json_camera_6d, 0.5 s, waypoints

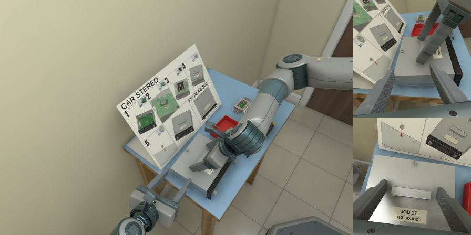R 90 139 847, -36 33 87, 59 -65 48, 98. L 0 195 767, 44 -32 84, 88 32 -34, 70. Base. Camera 815, -7 -64 -77
{"right": {"position": [0.090, 0.139, 0.847], "rotation": [-0.724, -0.689, -0.038, 0.590, -0.646, 0.485], "gripper": 0.098}, "left": {"position": [0.000, 0.195, 0.767], "rotation": [0.160, -0.892, -0.422, 0.882, 0.321, -0.345], "gripper": 0.070}, "base": [0.000, 0.000, 0.000]}

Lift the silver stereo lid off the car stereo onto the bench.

{"right": {"position": [0.090, 0.137, 0.844], "rotation": [-0.728, -0.685, -0.038, 0.585, -0.648, 0.487], "gripper": 0.069}, "left": {"position": [0.000, 0.195, 0.767], "rotation": [0.161, -0.893, -0.421, 0.882, 0.321, -0.345], "gripper": 0.070}, "base": [0.001, 0.000, 0.000]}
